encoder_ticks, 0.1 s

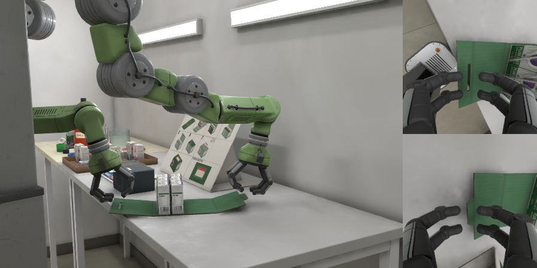R joints 4 12 49 24 147 120 -6, 533 -197 36, -19 15 -97, -76 61 24, 25, tips 19 -22 130, 18 19 129, -18 19 129, -18 -22 130. L joints -48 -60 44 108 151 89 -17, 242 41 35, 23 -18 -95, 74 -60 30, 24, tips 18 21 131, 18 -19 130, -18 -19 130, -18 22 131. Torso joints 820. Base. Camera -484 -1061 387, 69 71 -13, 72 -70 -2
2096,2183,2607,2325,3723,3408,1981,25,19,-22,130,18,19,129,-18,19,129,-18,-22,130,1506,1365,2551,3277,3762,3064,1853,24,18,21,131,18,-19,130,-18,-19,130,-18,22,131,820,0,0,2048

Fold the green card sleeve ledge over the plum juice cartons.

2097,2184,2607,2324,3723,3408,1980,36,19,-26,131,18,26,131,-18,26,131,-18,-26,130,1504,1362,2547,3280,3765,3055,1859,26,18,21,131,18,-21,130,-18,-21,130,-18,22,131,820,0,0,2048
